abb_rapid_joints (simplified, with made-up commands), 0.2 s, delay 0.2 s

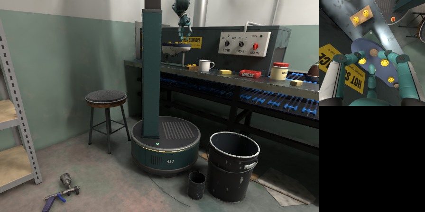R joints -86 12 88 -40 -112 -80, 170 340 914, 0 0 -100, -90 44 0, 36, tips 0 -26 152, 23 13 152, -23 13 153. Torso joints 821. Base. Camera -197 -1219 910, 11 93 -35, 99 -11 3
MoveAbsJ [-86.0,12.4,88.4,-40.1,-112.4,-79.6], v10, fine, tool0;
g_MoveTo 36.3;
Set_thumb [0.0,-26.4,152.4];
Set_index [22.7,13.1,151.9];
Set_middle [-23.1,13.4,152.7];
Set_torso [820.9];
Set_base [0.0,0.0,0.0];

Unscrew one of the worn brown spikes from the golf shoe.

MoveAbsJ [-86.4,13.7,81.0,-36.9,-113.0,-68.1], v150, fine, tool0;
Set_thumb [0.0,-26.9,153.1];
Set_index [23.2,13.0,152.0];
Set_middle [-23.6,13.3,152.8];
